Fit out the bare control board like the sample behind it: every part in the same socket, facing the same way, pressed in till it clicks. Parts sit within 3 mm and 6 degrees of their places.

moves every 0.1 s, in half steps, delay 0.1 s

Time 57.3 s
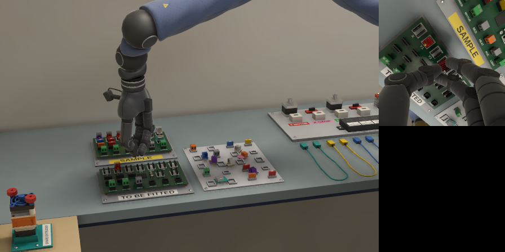C522 R460672628499599511538490592000t500489675i515515678m485497673e565551639

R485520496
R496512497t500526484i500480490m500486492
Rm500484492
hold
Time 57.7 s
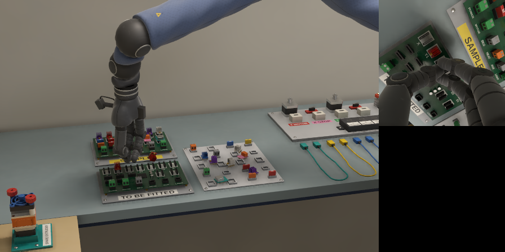C522 R458675627497599512535490593000t500493674i515501673m485499673e563553638

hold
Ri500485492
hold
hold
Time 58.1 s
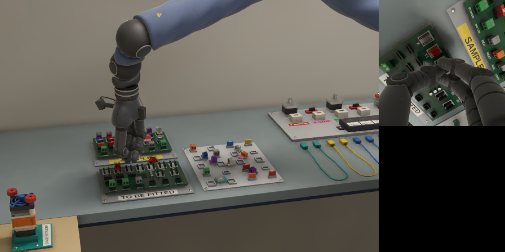C522 R457675627497599512535490593000t500493674i515501674m485499674e563553639

Rt500521487i500489494m500488493
R501496497t500517490i500492496m500491496
R504482504t500509494i500499499m500499499
R511466513497500499500t500491500i500515503m500516503
R523464533493502499500t500477502i500525504m500525504
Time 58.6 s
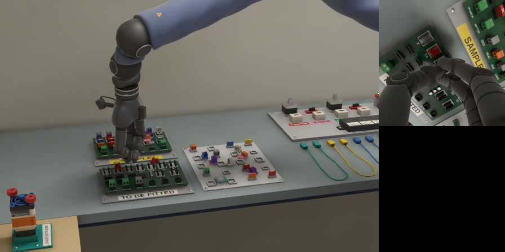C522 R458673629497599512535490593000t500492673i515503674m485501674e565551640

R535472552488504499500t500475503i500525504m500526505
R541488565486504498500t500483503i500517502m500520503
R540500563487504497500m500510501
R532512547489504496500t500499500i500502500e521530552
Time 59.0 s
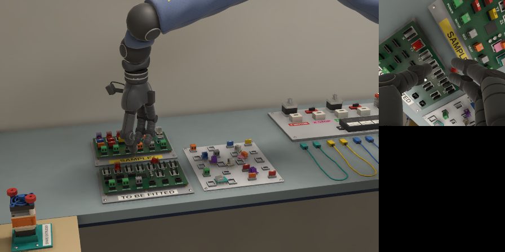C522 R465669640498600504537497593037t500468676i515528678m485528678e574550653

R521516530m500501500e510542544
R512516514497502499500t500501500
R504510504m500499500
R501502497
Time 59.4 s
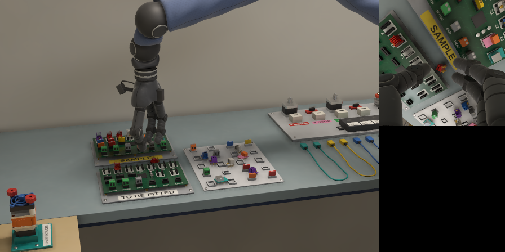C522 R469673646499600499539501592039t500469676i515530678m485530678e576555659

Rt500501500
Ri500499500m500499500
hold
hold
hold
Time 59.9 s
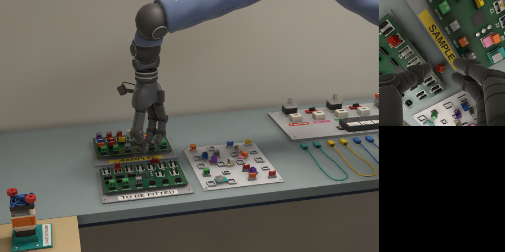C522 R469673646499600499539501592037t500469676i515529678m485529678e576555659

R503498496502512499500t500507500i500492500m500494500
R505498497502528499500t500511500i500495500
R505500497503542496500t500506500i500495500m500494500
R508500498503552496500t500505500i500495500m500494500
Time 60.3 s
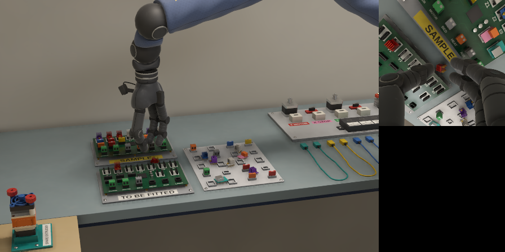C522 R470673646500600500554499584023t500478676i515524678m485524678e575557660

R507502496504562496500t500503499i500496499m500496499
R510500497504570494500t500514495i500489496m500489496
R510500497504572494500t500503499i500497499m500496499e480512481
R510502497504572494500t500510496i500492497m500491497e480504478
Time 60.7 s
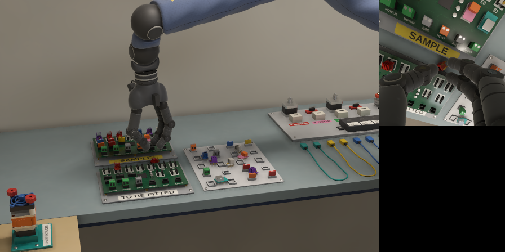C522 R471674646505600501587495549006t500487674i515515676m485515676e574560660

R507498496504564494500t500493503i500503502m500504502e481498476
R508500498502554495500t500494503m500504502e483506484
R506500499500542496500e489512492
R504500500500532496500
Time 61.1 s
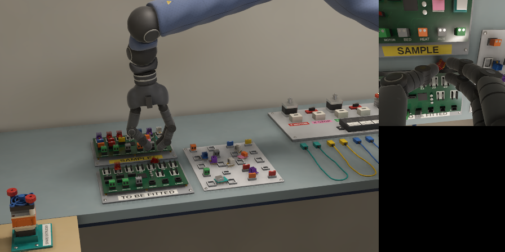C522 R473675646509600500599491510014t500481676i515518678m485518678e572560657

R502502499499518498500
R503504496500506500500
R503504496
R501498497
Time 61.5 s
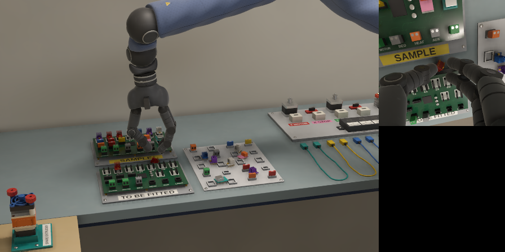C522 R473676646510600499600490502015t500481677i515518678m485518678e572561658

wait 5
R502498499
hold
hold
hold
R501506497
R501514497
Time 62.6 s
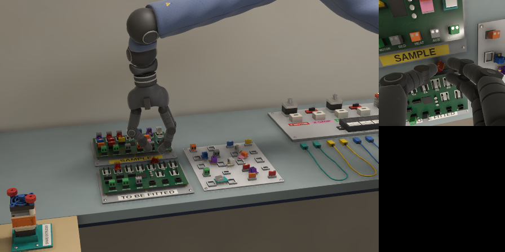C522 R473676646510600499600490502015t500481677i515518678m485518678e572562658

R501522497
R501522497501500502500
R501520497
R501516497
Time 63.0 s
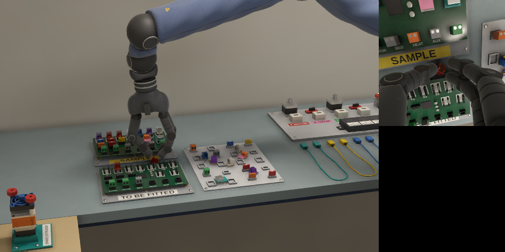C522 R473681646509600499600491502015t500481677i515518678m485518678e571565659

R501510497
R501506497
hold
hold
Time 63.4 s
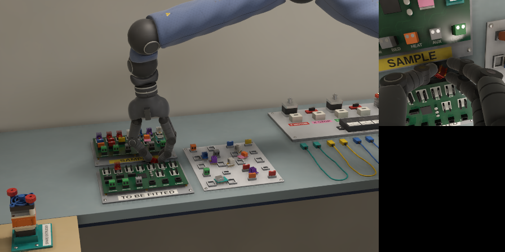C522 R473684646509600499600491502015t500481677i515518678m485518678e571566659

Rt500504500i500497500m500496500
Rt500505500i500496500m500495500
Rt500505500i500496500m500495500
Rt500500499i500496501m500500499
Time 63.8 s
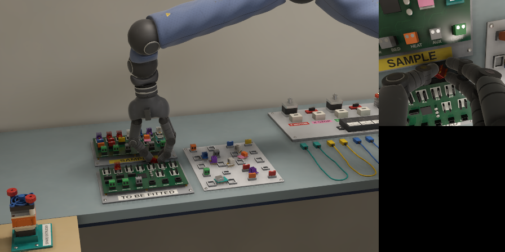C522 R473683646509600499600491502010t500484677i515515678m485516679e571566659

Rt500499499i500496500m500500499
Ri500495500
Ri500494500
Ri500495500
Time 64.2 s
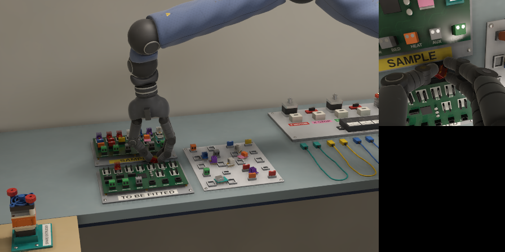C522 R473683646509600499600491502009t500482676i515511678m485517678e571566659

Rt500502499i500499499m500498499
Rt500505498i500499498m500495498
Rt500507498i500499498m500494498
R501498497
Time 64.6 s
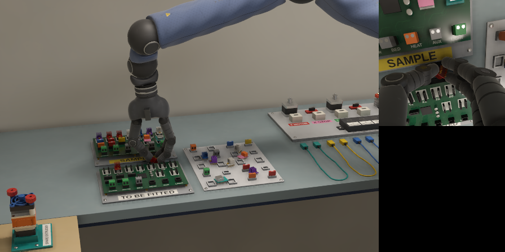C522 R473684646509600499600491502005t500484675i515508677m485516678e571566659

Rt500504499i500498500
Ri500498500m500494498
hold
R501496497t500504499m500493498
R501488497
R501478497
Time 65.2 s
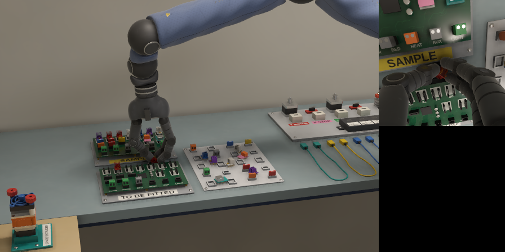C522 R473683646509600499600491502004t500485676i515506676m485516678e571566659

R501472497
R502472499500502500500
R508464507500506500500
R518456518500514500500e515480508
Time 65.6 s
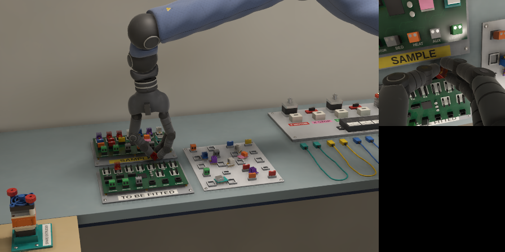C522 R473678646509600499600491501004t500485676i515506676m485516678e573563659

R536458538502526499500e532466520
R552468557502538499500e549472541
R567480576500550500500e564492567
R576494585500556500500
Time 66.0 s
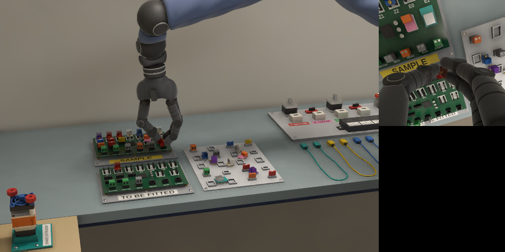C522 R481671656508600498598492480004t500485676i515506676m485516678e584556669

R576500587500558500500
R572504583502556499500
R564514571502548499500
R552528555502538499500
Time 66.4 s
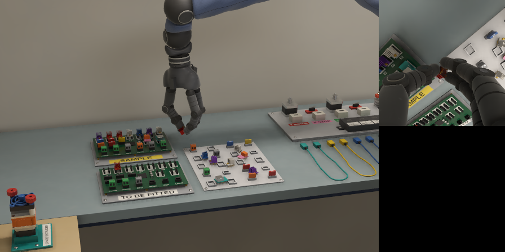C522 R497672674506600495581492442004t500485676i515506676m485516678e600560685

R533536535502524499500
R517536516502512499500
R506526504
R501514497500502500500e493510499
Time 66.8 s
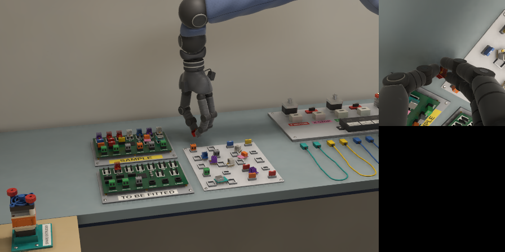C522 R503680681506600495571492430004t500485676i515506676m485516678e604566690

hold
R501496497
hold
hold
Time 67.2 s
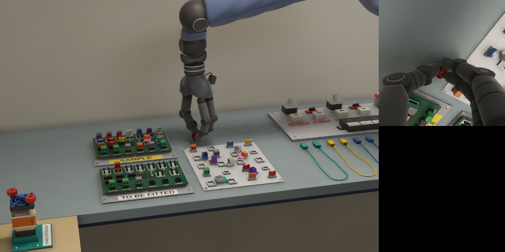C522 R503681682505600494571492430004t500485676i515506676m485516678e604565690

R501502497
R501506497503500501500
R503508496505500502500
R503506496
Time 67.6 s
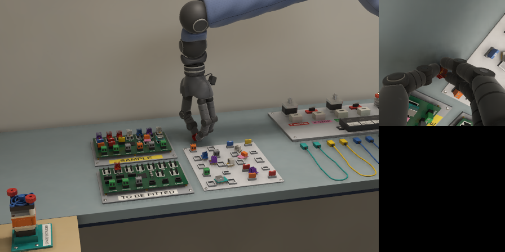C522 R503682682505600495571493429004t500485676i515506676m485516678e604566690

R503504496
R501502497501500502500
hold
Rt500503499i500499500m500494498
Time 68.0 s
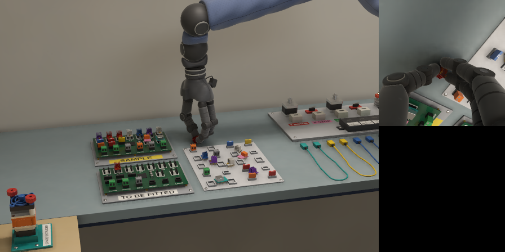C522 R503683681504600497571495429004t500485676i515506676m485516678e605566691

Rt500501500m500498500
Rt500499500i500501500m500501500
Rt500498500i500503500m500502500
Rt500496500i500505500m500503500
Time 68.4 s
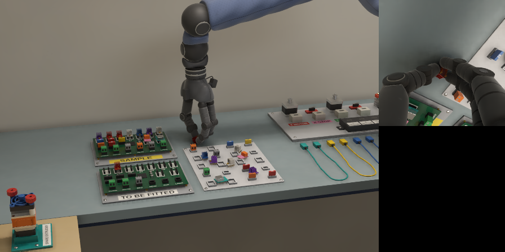C522 R503683681504600497571495429005t500484676i515506676m485518679e605566691

Rt500496500i500505500m500504500
Ri500506501
Ri500508501m500500499
Rt500499500i500508501
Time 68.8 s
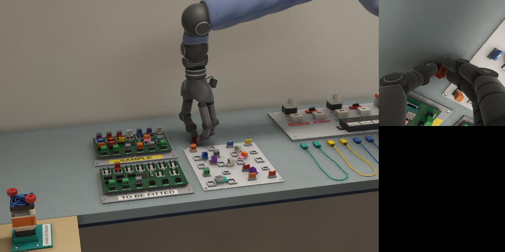C522 R503683681504600497571495429014t500480676i515512677m485521679e605566691

Ri500506501
R501496497m500499500
R501484497
R501472497t500502500i500498500m500497500
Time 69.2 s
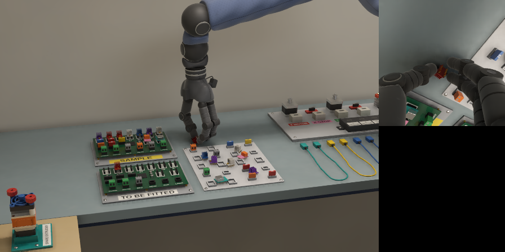C522 R503683681504600497571495429017t500479676i515519678m485520678e605566691

R499464498502506499500i500499500m500499500
R498466496503514501500t500505498i500496499m500497499
R494474496501530502500t500501500i500499500m500499500
R495482498501548502500t500502499i500498499m500498499e498494496
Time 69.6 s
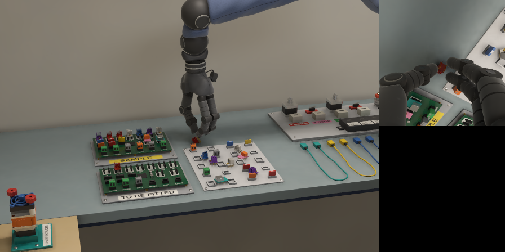C522 R502677681503600497565496425012t500483675i515517677m485518677e606564690

R493490499503566501500t500499501i500501501m500501501e494490492
R491490495505578502500t500502500i500498500m500498500e495504498
R490496494505582502500t500505499i500496499m500496499e493520504
R488498495504582503500t500499500i500501500m500501500e489506496
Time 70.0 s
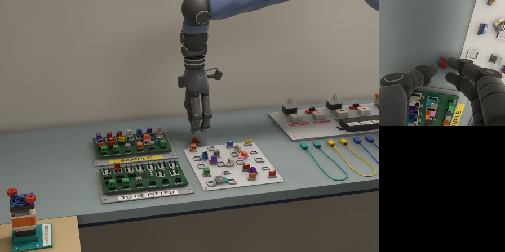C522 R501675681501600498522498402011t500483676i515516678m485517678e606563690

R489498496503576501500t500498501i500502501m500501501e487500491
R491494495504566500500e486506494
R494498496504552500500e487514497
R495500498503536501500
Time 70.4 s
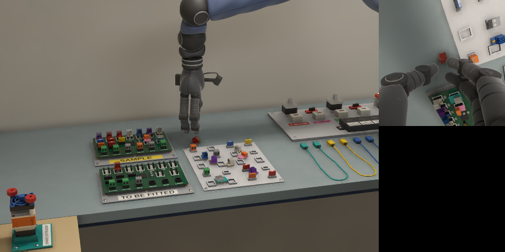C522 R498675681500600501470501405012t500482676i515517678m485517678e604563689

R498502496500520500500
R500502496
R501502497
R501500497
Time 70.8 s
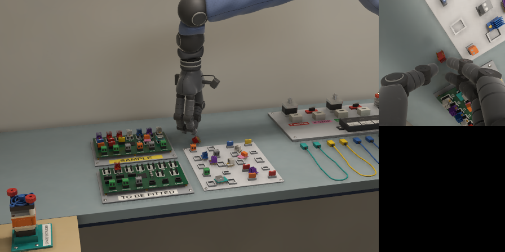C522 R498676681500600501458501409012t500482677i515517678m485517678e604564689

hold
hold
R502506495502492499500
R502516495502486499500
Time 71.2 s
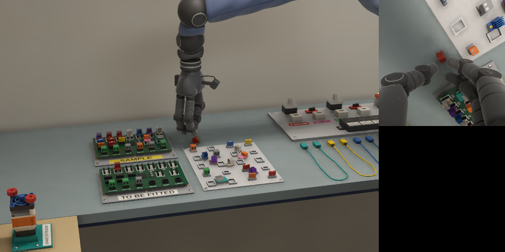C522 R498677681500600501460501408012t500482677i515517678m485517678e603564689

R502522495502488499500
R501522497502494499500
R501518497
R501514497
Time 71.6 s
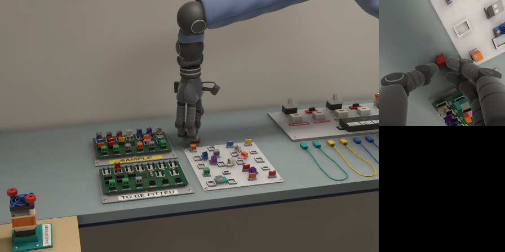C522 R498682680501600502465502406012t500482677i515517678m485517678e602567689

R501508497
R501504497
hold
hold
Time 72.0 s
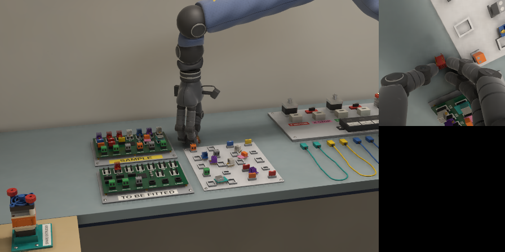C522 R498684680501600502465502406012t500482677i515517678m485517678e602568689

Rt500504500i500495500m500495500
Rt500505500i500494500m500494500
Rt500505500i500494500m500494500
Rt500499500i500499499m500494500
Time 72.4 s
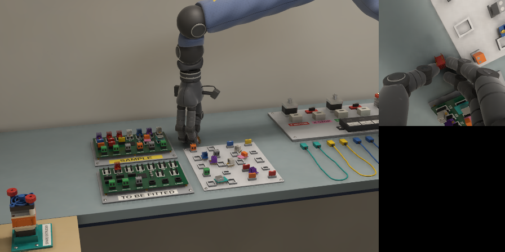C522 R498684680501600502465502406006t500485677i515515679m485512678e602568689

Rt500502499i500497498m500499499
Rt500505498i500494498m500498499
Rt500509497i500493498m500497498
Ri500492498
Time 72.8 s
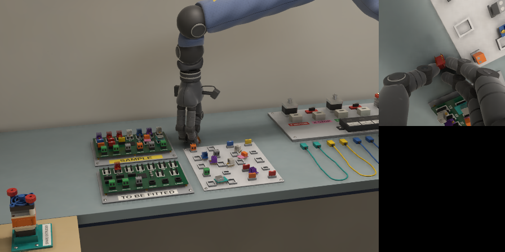C522 R498684680501600502465502406004t500486677i515514679m485509677e602568689

Ri500492497
Ri500491496m500498499
hold
hold
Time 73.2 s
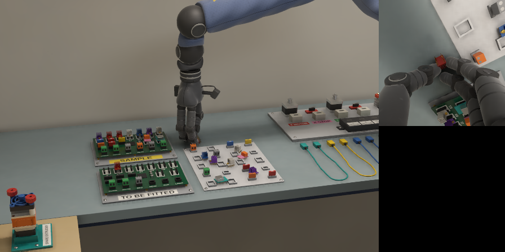C522 R498684680501600502465502406001t500487676i515515679m485506676e602568689

R501492497
R502488499
R502486499497500513500
R504486500494500525500e573508549
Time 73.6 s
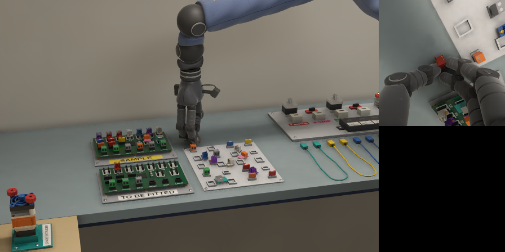C522 R498683680498600502465501406001t500487676i515515679m485506676e604568691

R510486502492500538500e608510565
R511488499492500546500e629526572
R511494499490500552500e643552577
R509498500488500553500e642570571
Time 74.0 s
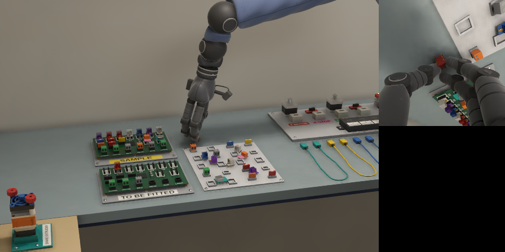C522 R499681681469595496467486407001t500487676i515515679m485506676e629572705

R509498500489500555500e645580562
R509498500488502557500e645592554
R508496498487502555500e637590542
R509496500489500550500
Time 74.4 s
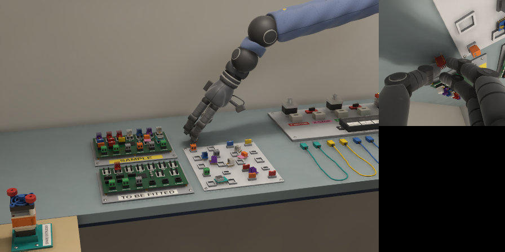C522 R499681681436576490475467409001t500487676i515515679m485506676e657587715

R506494499492500542500
R504494500494500529500
R504496498495500518500
hold
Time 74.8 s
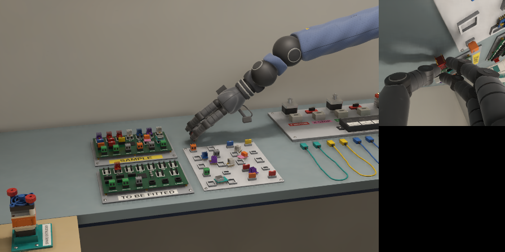C522 R500680682422561487483459410001t500487676i515515679m485506676e670597718

hold
R501496497
R501496497501500502500
hold
